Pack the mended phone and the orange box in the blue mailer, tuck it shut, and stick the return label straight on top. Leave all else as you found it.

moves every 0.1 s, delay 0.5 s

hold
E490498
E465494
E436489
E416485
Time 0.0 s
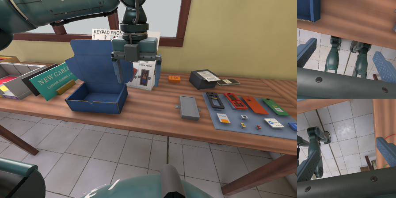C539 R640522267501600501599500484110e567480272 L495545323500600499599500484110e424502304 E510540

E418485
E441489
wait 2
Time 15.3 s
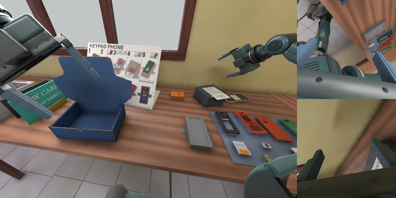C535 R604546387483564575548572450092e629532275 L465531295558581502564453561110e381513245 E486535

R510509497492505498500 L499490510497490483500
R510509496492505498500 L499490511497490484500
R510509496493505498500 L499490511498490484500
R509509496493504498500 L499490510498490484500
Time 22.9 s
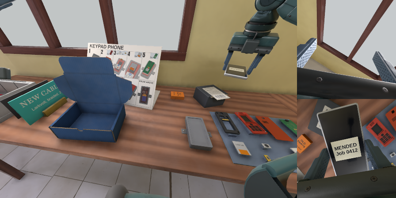C535 R586534348510598517586500449068e620515284 L436487322543459581414508550110e370539222 E486535

R452494476499480501500e486485506
R451499477499480500500
R449504479500480500500
R449510482500480501500
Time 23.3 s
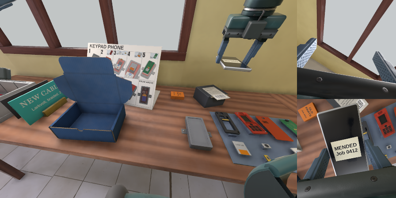C535 R569524336505598520597500476068e616508285 L436487322543459581414508550110e370539223 E486535

R449513484500481501500e479489513
R449516487500481501500e476489514
R449518491500480501500e473491516
R449520494499480501500e470494519
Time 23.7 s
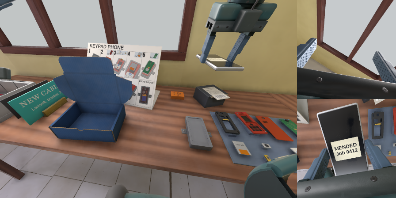C535 R548522326500598520600499505068e609502289 L436487322543459581414508550110e370539223 E486535

R449521496500480501500e467496520
R449521499500480500500e464498521
R450521501500481500500e462501520
R450522503500481501500e461504519
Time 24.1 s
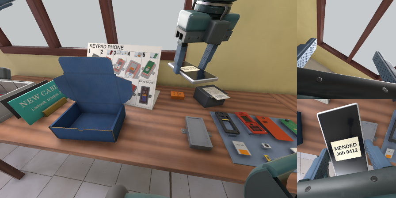C535 R527528319494598519594499533068e599497295 L436487322543459581414508550110e370539223 E486535

R450522505500480501500e460507518
R451522506501480501500e459509517
R451522507501481501500e458511515
R451522508501481501500 L500500500
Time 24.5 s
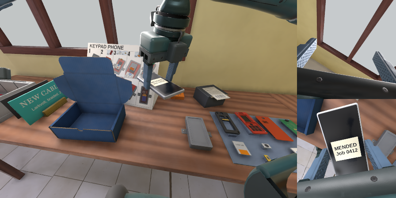C535 R505537317489598516580499560068e583496303 L436487322543459581414508550110e370539223 E486535

R451522509500481500500
R451523509500480500500
R452524510501480500500
R453524511501481501500e456520501
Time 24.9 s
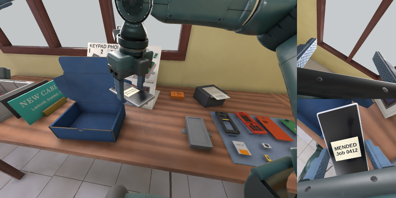C535 R484547318484598512559500581068e565500310 L436487322543459581414508550110e370539223 E486535

R456524511501482501500
R466520509501485500500
R476515507501490500500
R488508505501495501500
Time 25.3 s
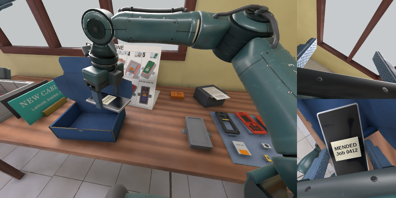C535 R463557321482598506533500594068e546508314 L436487322543459581414508550110e370539223 E486535

hold
R501499501500500500500
R501499500
hold
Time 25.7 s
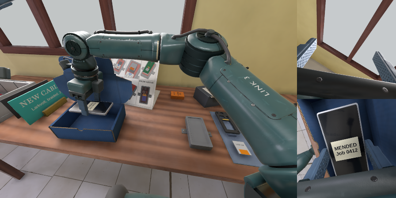C535 R446566324481598502510500600068e531516313 L436487322543459581414508550110e371539223 E486535

R500502500
R500509500
R499520499
R499534499500500501500e502515506
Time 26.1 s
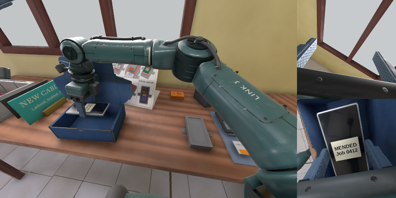C535 R444567325480598502507500600068e530517313 L436487322543459581414508550110e370539223 E486535

R500543499e502517506
R501540499e501517505
R500529499e499513503
R500516499
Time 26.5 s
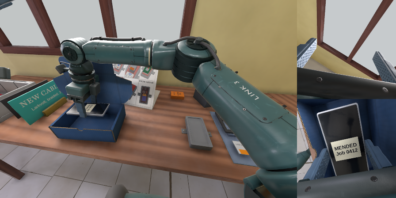C535 R444570325480598502507500600068e530519314 L436487322543459581414508550110e370539223 E486535

R500508500500500500513
hold
hold
hold
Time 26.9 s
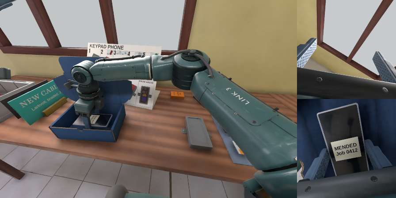C535 R444586324479598501507500600068e530526316 L436487322543459581414508550110e370539222 E486535

hold
hold
R500492500
R500482500500500500488
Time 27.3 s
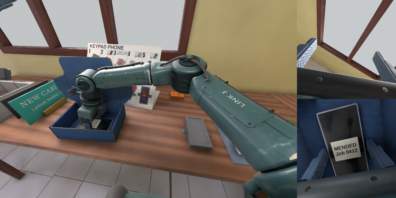C535 R444590324479598502507500600081e530527316 L436487322543459581414508550110e370539223 E486535

R503469499
R507460498
R517458495e518475499
R528462492e529473500
R539469490
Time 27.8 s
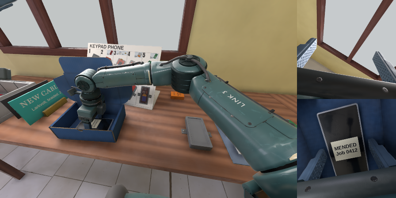C535 R444587324479598501507500600081e530525316 L436487322543459581414508550110e370539222 E486535

R547476490
R552482493
R554487497
R554492504e553499498
